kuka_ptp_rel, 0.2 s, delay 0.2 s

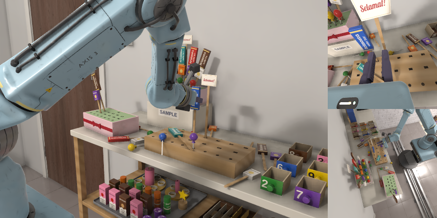R joints 50 48 54 120 22 -53 151, 672 -86 195, 95 -2 -30, -1 -100 1, 15. Torso joints 505. Base. Camera -96 -557 391, 76 60 -25, 62 -78 1

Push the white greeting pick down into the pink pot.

PTP_REL {A1 0.08, A2 0.38, A3 0.18, A4 -0.02, A5 -0.09, A6 -0.50, A7 0.33}
